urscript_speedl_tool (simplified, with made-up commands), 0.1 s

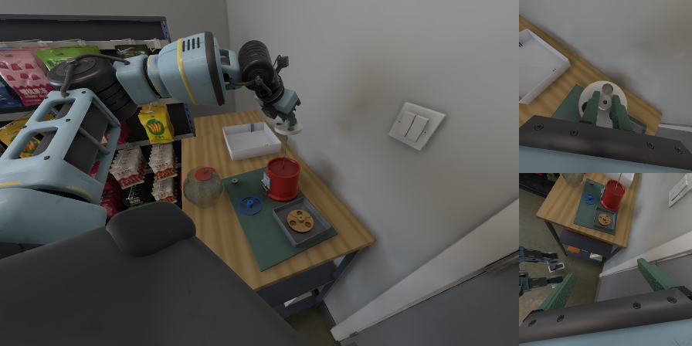R 287 153 -37, -15 78 61, 66 -38 65, 110. L 92 218 520, 48 75 46, 69 0 -72, 22. Base. Head 39 40. Camera 1369, 0 64 77, 100 0 0

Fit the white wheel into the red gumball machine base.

right: speedl(in_tool([0.000, 0.000, 0.000, 0.00, 0.00, 0.00]), a=5)
right: rq_move(0)
left: speedl(in_tool([-0.062, 0.005, 0.067, 0.00, 0.00, 0.00]), a=5)
left: rq_move(254)
set_base([0.000, 0.000, 0.00])
set_head([0.00, 0.00])
